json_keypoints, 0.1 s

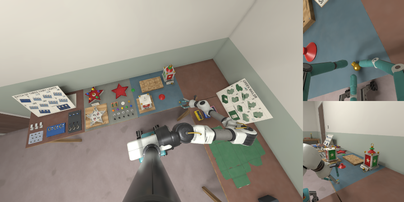R 336 -471 36, 52 33 -79, -66 -42 -62, 29, tips 0 -21 199, 18 10 199, -18 11 200. Base. Camera 31 -28 1143, 35 -9 -93, -28 -96 -1
{"arm": {"points": [272.9, -510.2, 129.9, 351.7, -460.4, 50.6, 319.4, -480.8, 20.5], "thumb": [0.0, -20.7, 199.3], "index": [17.6, 10.2, 199.3], "middle": [-18.3, 10.5, 199.8]}, "base": [0.0, 0.0, 0.000]}

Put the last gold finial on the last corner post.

{"arm": {"points": [281.1, -500.4, 111.7, 361.5, -455.0, 31.3, 327.9, -473.9, 1.7], "thumb": [0.0, -20.0, 199.3], "index": [17.8, 10.4, 199.3], "middle": [-17.7, 10.1, 199.8]}, "base": [-0.1, 0.0, 0.000]}
